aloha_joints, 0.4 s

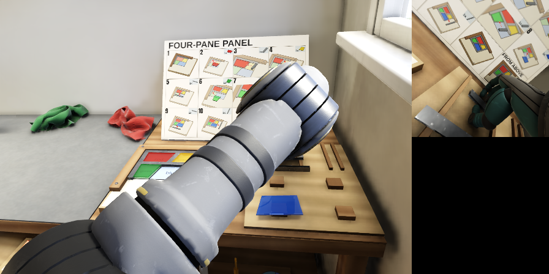R joints 44 68 47 58 -49 33 3, 664 -185 865, 0 0 -100, 100 -7 0, 12, tips 14 22 91, 15 57 91, 5 37 62. Torso joints 540. Base. Camera -72 -123 1269, 88 16 -44, 14 -99 -7
[0.762, 1.192, 0.825, 1.017, -0.849, 0.579, 0.055, 0.15, 0.014, 0.022, 0.091, 0.015, 0.057, 0.091, 0.005, 0.037, 0.062, 0.540, 0.000, 0.000, 0.000]

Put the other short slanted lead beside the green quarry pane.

[0.762, 1.193, 0.823, 1.019, -0.850, 0.574, 0.056, 0.08, 0.014, 0.026, 0.090, 0.015, 0.053, 0.091, 0.005, 0.037, 0.063, 0.540, 0.000, 0.000, 0.000]
